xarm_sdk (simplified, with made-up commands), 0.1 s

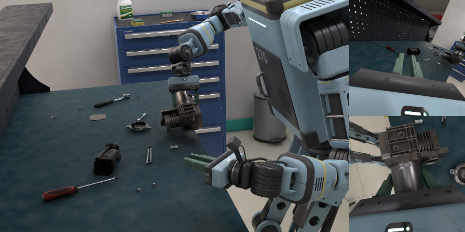R 313 -290 80, 1 46 -89, 100 -4 -1, 69. L 403 309 156, 71 -70 0, -70 -71 0, 18. Base. Camera 593 1445 697, -13 -93 -34, -99 15 -5
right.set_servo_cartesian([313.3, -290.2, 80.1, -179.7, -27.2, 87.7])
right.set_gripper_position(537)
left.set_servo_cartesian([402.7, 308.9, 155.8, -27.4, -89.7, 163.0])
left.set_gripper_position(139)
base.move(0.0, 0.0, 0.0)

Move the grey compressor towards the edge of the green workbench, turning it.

right.set_servo_cartesian([312.3, -288.7, 70.9, -181.1, -29.4, 88.3])
right.set_gripper_position(461)
left.set_servo_cartesian([402.1, 309.6, 156.0, -33.6, -89.6, 169.2])
base.move(0.0, 0.1, 0.0)
